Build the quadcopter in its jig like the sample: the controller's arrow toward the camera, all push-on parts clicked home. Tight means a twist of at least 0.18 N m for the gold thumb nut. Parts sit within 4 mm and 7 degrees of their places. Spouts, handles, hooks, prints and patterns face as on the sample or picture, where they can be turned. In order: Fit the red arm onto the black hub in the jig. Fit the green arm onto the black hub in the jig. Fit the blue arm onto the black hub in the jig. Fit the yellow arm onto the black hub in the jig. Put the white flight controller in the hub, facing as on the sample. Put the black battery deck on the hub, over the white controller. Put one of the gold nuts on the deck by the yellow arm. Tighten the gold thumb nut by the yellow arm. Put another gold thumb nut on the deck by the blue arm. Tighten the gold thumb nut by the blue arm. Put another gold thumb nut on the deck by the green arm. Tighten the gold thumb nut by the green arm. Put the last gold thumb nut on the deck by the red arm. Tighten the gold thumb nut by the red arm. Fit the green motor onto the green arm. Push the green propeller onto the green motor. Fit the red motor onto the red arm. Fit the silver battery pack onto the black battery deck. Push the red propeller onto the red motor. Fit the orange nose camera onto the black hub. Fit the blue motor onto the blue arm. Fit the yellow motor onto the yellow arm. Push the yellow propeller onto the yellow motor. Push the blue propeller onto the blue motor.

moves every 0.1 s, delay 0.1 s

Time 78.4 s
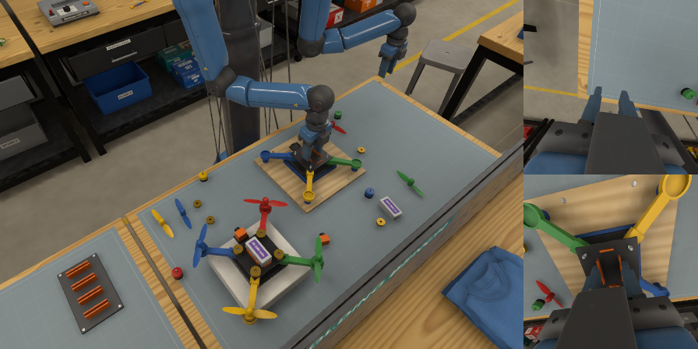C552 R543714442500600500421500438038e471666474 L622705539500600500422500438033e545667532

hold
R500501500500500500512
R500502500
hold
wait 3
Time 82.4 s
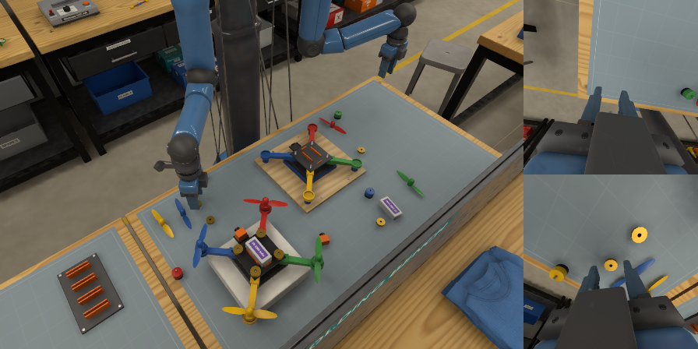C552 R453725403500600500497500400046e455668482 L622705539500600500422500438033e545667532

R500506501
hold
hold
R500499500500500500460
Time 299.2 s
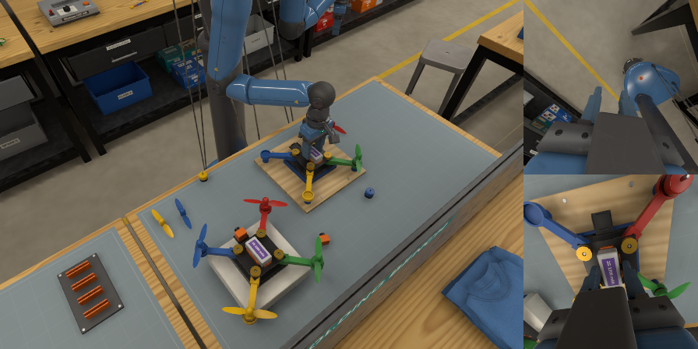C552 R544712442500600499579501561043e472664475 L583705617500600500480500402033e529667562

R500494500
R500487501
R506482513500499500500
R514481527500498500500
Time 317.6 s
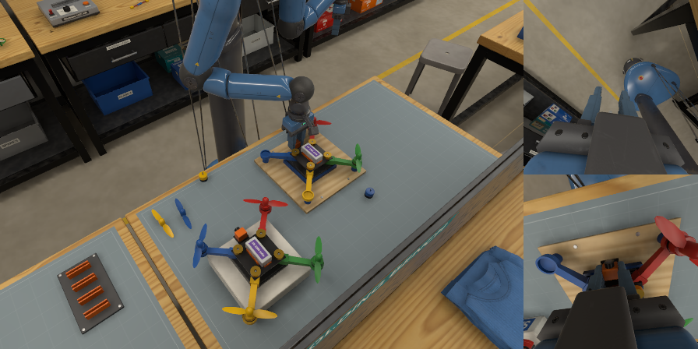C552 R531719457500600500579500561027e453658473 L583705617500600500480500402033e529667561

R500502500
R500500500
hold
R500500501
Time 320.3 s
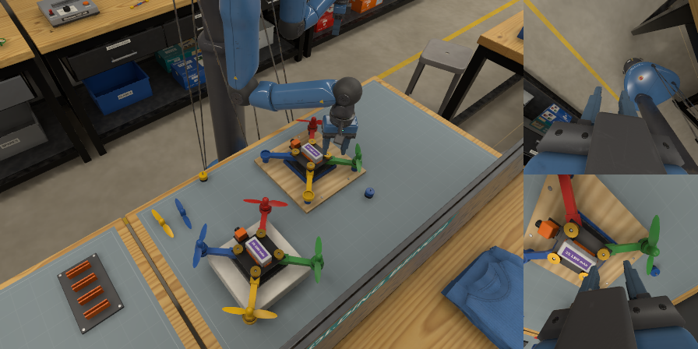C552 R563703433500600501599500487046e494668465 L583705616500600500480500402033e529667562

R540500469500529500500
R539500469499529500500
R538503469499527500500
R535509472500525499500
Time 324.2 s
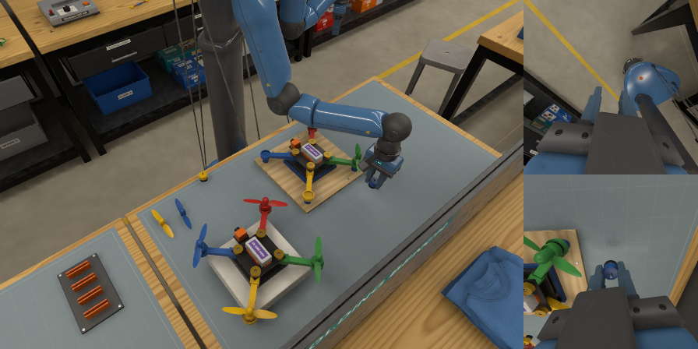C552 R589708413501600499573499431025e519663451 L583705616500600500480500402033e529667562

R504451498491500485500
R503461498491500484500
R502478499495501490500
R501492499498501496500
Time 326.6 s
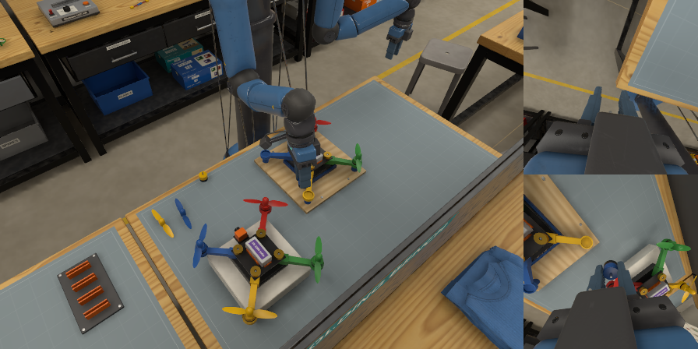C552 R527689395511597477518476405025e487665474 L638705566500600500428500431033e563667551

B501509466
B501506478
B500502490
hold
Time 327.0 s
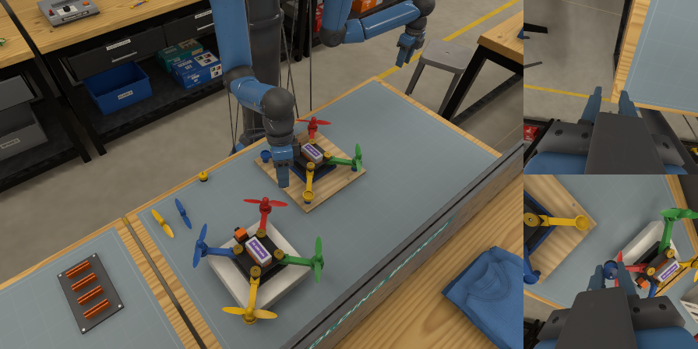C552 R517689395509597477509476403025e485665477 L643705556500600500422500438033e566667548

hold
hold
hold
hold
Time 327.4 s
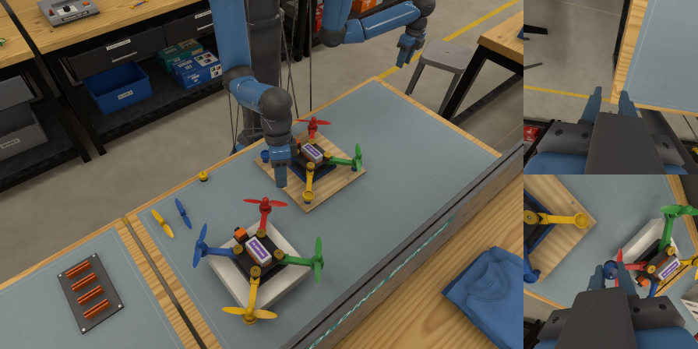C552 R516689395509597477509476403025e484665477 L642705556500600500422500438033e566667548

R499504507502500501500
R497509516505501501500
R495515528508502502500
R493519539510502503500
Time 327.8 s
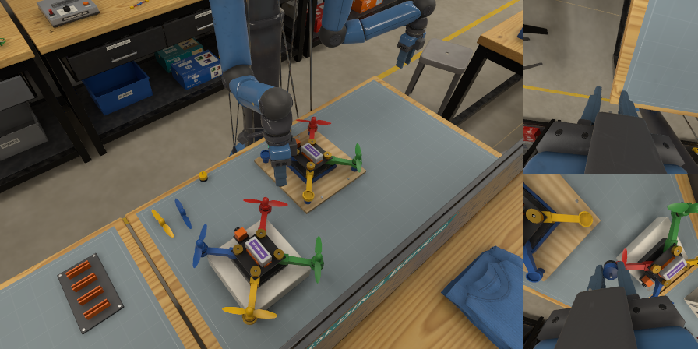C552 R515692400507598481509481402025e483666480 L643705556500600500422500438033e566667548

R491520545510502503500
R491517547509502503500
R492513548508503503500
R492510548506503502500
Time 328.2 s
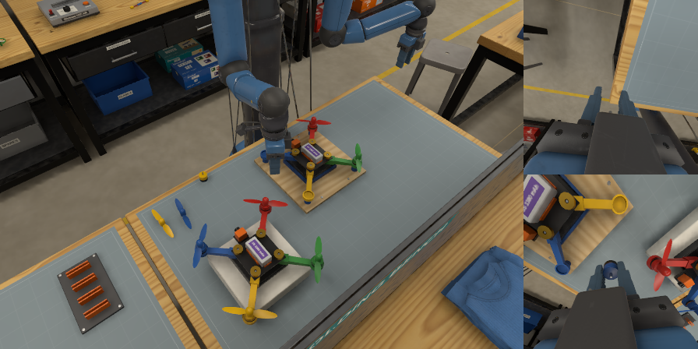C552 R511700420502600495506495400025e478667493 L642705556500600500422500438033e566667548

R491508547504503501500
R491507545502503501500
R493515539501503500500
R495523531
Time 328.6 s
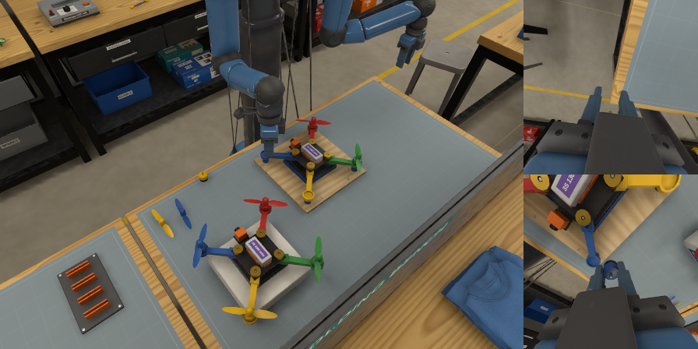C552 R507704440500600500501500400025e470667510 L642705556500600500422500438033e566667548

R497523518500501500500
R499518506
R500510501
hold
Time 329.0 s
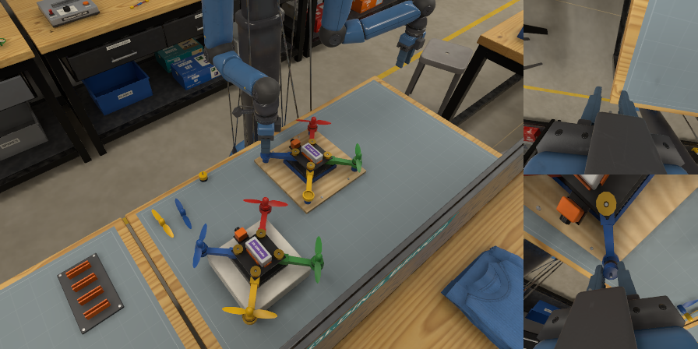C552 R506713447500600500500500400025e466665516 L642705556500600500422500438033e566667548

hold
hold
hold
R500502499
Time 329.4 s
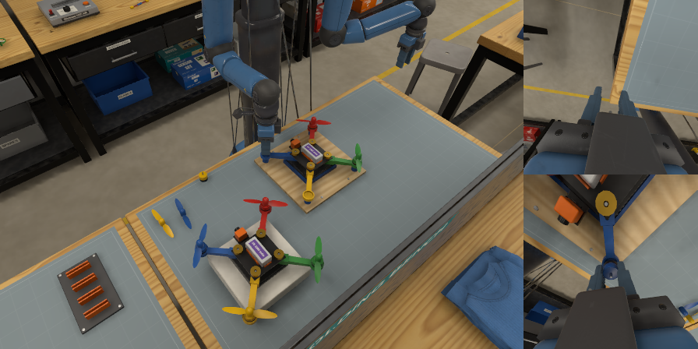C552 R506713447500600500500500400025e466665516 L642705556500600500422500438033e566667548

R500504499
R500505500
R500505500
R500504500
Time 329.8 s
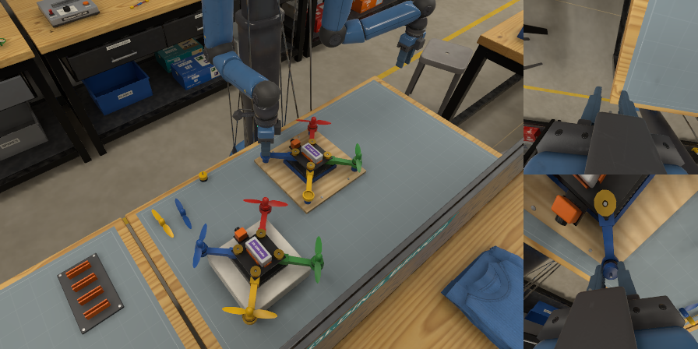C552 R506715447500600500500500400025e466665516 L642705556500600500422500438033e566667548

R500504500
hold
R500500500
hold
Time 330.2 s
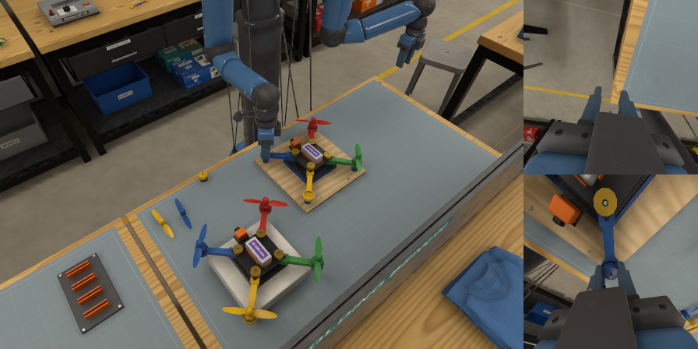C552 R506716447500600500500500400025e466665516 L642705556500600500422500438033e566667548

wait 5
R500504500
R500507500
R500511500
R500514500
hold
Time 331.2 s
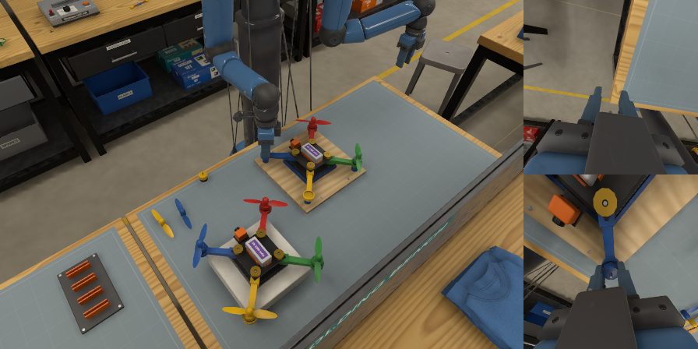C552 R506717447500600499500499400025e466665516 L642705556500600500422500438033e566667548

R500512500
R500507500
R500501500
R500500500
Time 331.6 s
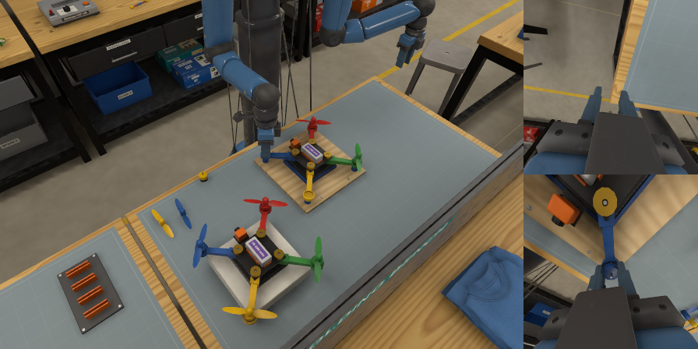C552 R506717447500600499500499400025e466665516 L642705556500600500422500438033e566668548

hold
R500500501
hold
R500500500501500500520
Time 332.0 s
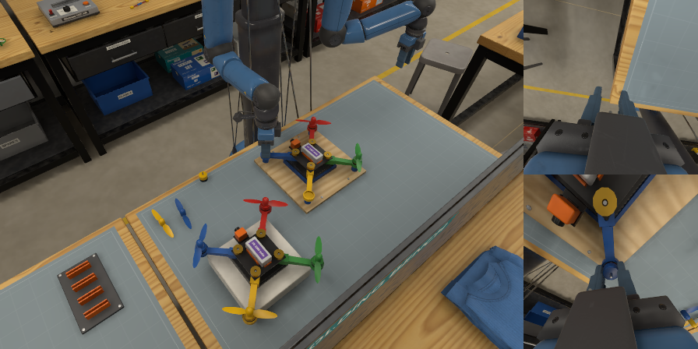C552 R506717447500600499500499400025e466665516 L643705556500600500422500438033e566668548

R500500500
hold
hold
hold
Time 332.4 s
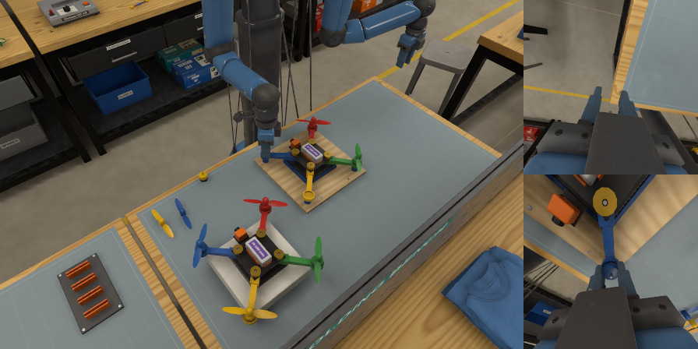C552 R506717447500600500500500400038e466665516 L643705556500600500422500438033e566667548

hold
R500498500
R500492500
R498483499500502500500
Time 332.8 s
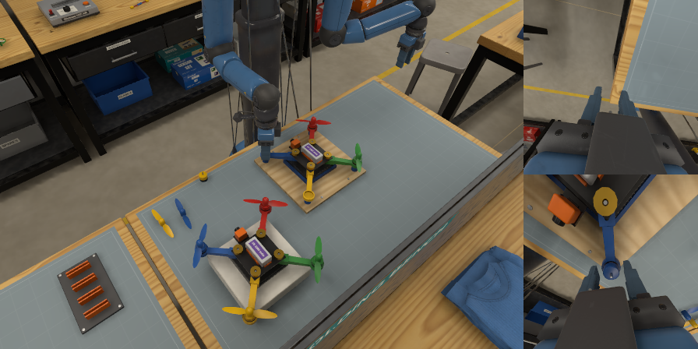C552 R506716447500600500500500400045e466665515 L642705556500600500422500438033e566667548

R488476496500509500500
R477474493500517500500
R466481489500525500500
R459491487500531500500
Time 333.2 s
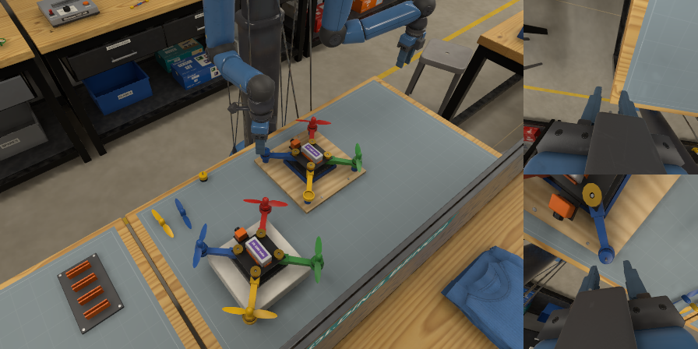C552 R499706444500600500481500402045e469666516 L643705556500600500422500438033e566667548

R456497486500533500500
R455499485500533501500
R456501485500533501500
R456503485500533501500
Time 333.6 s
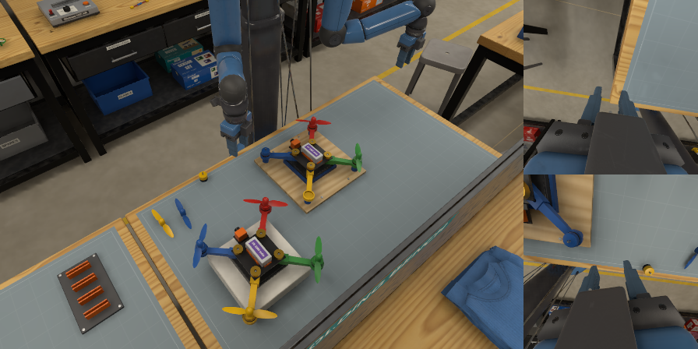C552 R480704438501600500436501423045e476666514 L642705556500600500422500438033e566667548

R456507486500533501500
R457512486500532501500
R463520488500528501500
R470527490500522501500
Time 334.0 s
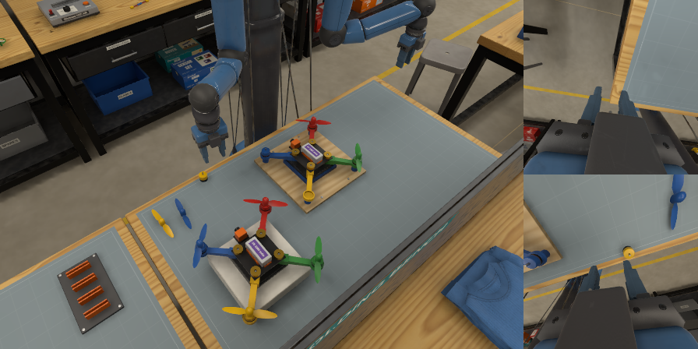C552 R461708431501600500407501462045e478667506 L642705556500600500422500438033e566667548

R482526494500513500500
R493520498500506500500
R498511499
R499503500499500501500
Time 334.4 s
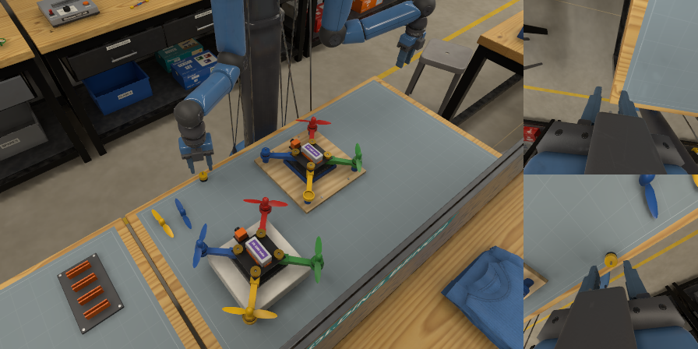C552 R454718429501600500402501479045e478667505 L642705556500600500422500438033e566667548

hold
R500500500
R500501500
R501505500
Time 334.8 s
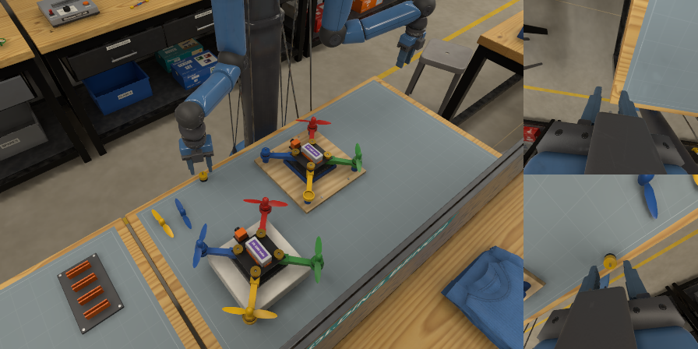C552 R454718429500600499402500479045e478667505 L642705556500600500422500438033e566667548

R501509500501500500500
R501513500
R501516500
R500514500
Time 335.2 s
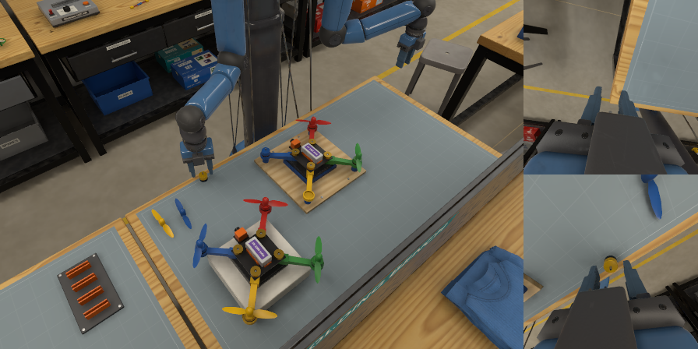C552 R455723429500600500402501479045e478667505 L642705556500600500422500438033e566667548

R500510500
R500505500
hold
R500500500
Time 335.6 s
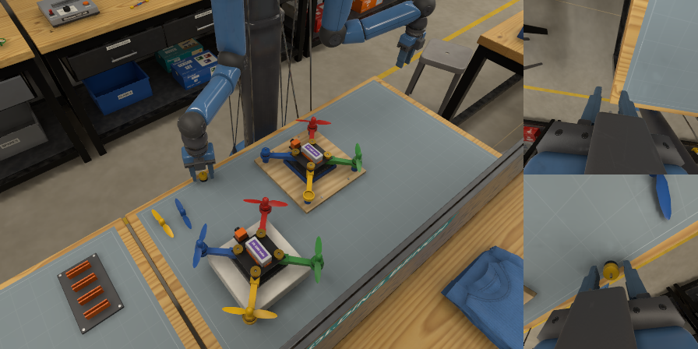C552 R455727429500600500402500479045e478667505 L642705556500600500422500438033e566667548

hold
R500500500500500500460
R500500500500500500460
R500500500500500500460
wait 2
R500499500500500500466
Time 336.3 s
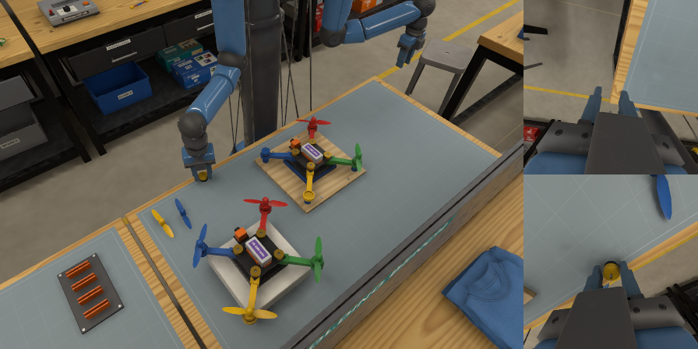C552 R455727429500600500402500479026e478667505 L642705556500600500422500438033e566667548

hold
hold
R500498500
R500491500
R502483499
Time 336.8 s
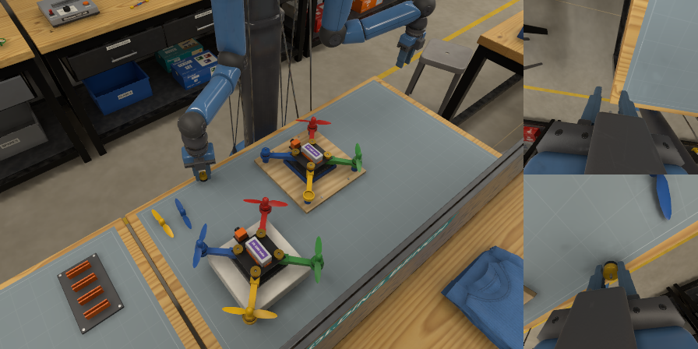C552 R455726429500600500402500479026e478667505 L642705556500600500422500438033e566667548

R512472497
R523465493500501500500
R534471490500502500500
R543480487500502500500
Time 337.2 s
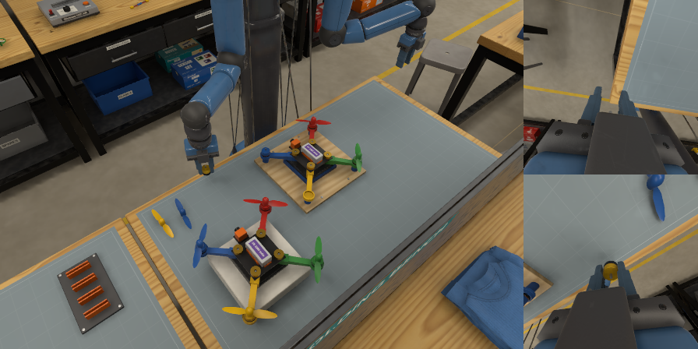C552 R462714427500600500402500480026e477667504 L642705556500600500422500438033e566667548

R548488485500502500500
R549494485500502499500
R549497485500503499500
R549499485500503499500
